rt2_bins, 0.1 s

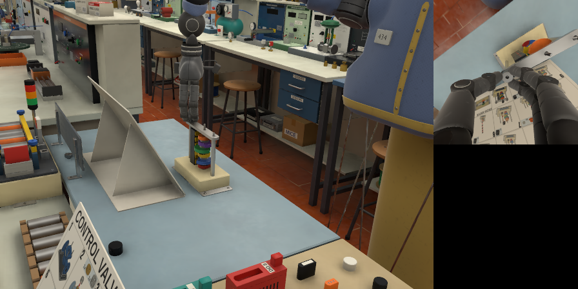R 664 -295 184, 0 0 -100, 57 82 0, 11, tips 0 -18 175, 15 16 177, -15 16 177. Base. Camera 1208 800 567, -47 -80 -37, -87 49 3

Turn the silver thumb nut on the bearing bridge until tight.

0 128 129 128 129 128 113 255 128 128 128 128 128 128 128 128 128 128 128 128
